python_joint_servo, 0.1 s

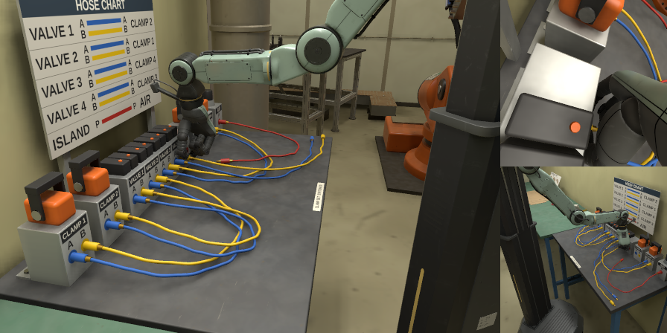R joints -52 29 57 -10 -88 105, 449 462 41, -27 37 -89, 55 -70 -46, 0, tips 18 43 127, 29 68 131, 8 54 75, -14 52 67. Torso joints 830. Base. Camera -587 653 462, 86 -32 -39, -35 -94 0
arm.servo_j([-0.914, 0.512, 0.997, -0.171, -1.540, 1.831])
arm.gripper.move(0.000)
arm.move_thumb(0.018, 0.043, 0.127)
arm.move_index(0.029, 0.068, 0.131)
arm.move_middle(0.008, 0.054, 0.075)
arm.move_ring(-0.014, 0.052, 0.067)
torso.move(0.830)
base.move(0.000, 0.000, 0.000)

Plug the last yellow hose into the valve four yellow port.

arm.servo_j([-0.915, 0.515, 0.994, -0.171, -1.538, 1.832])
arm.move_thumb(0.018, 0.042, 0.127)
arm.move_index(0.025, 0.069, 0.131)
arm.move_middle(0.008, 0.055, 0.074)
arm.move_ring(-0.013, 0.052, 0.066)
